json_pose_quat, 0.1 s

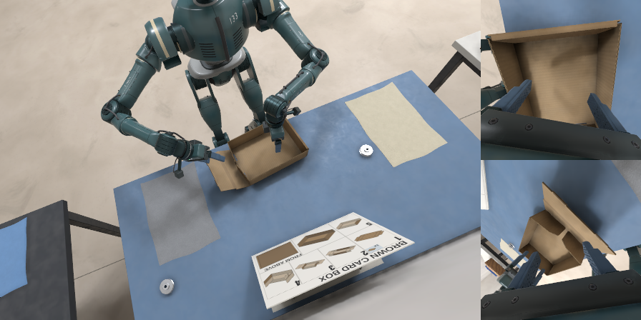R 498 -215 926, 15 56 -81, -52 -66 -55, 75. L 496 45 877, 3 1 -100, 96 -27 2, 100. Base. Camera 945 -194 1776, -43 7 -90, 40 91 -11
{"right": {"position": [0.498, -0.215, 0.926], "rotation": [0.305, -0.910, 0.280, 0.012], "gripper": 0.075}, "left": {"position": [0.496, 0.045, 0.877], "rotation": [0.005, 0.796, 0.605, 0.013], "gripper": 0.100}, "base": [0.000, 0.000, 0.000]}

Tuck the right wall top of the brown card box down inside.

{"right": {"position": [0.503, -0.235, 0.923], "rotation": [0.334, -0.914, 0.231, 0.009]}, "left": {"position": [0.496, 0.034, 0.874], "rotation": [0.002, 0.752, 0.659, 0.008]}}
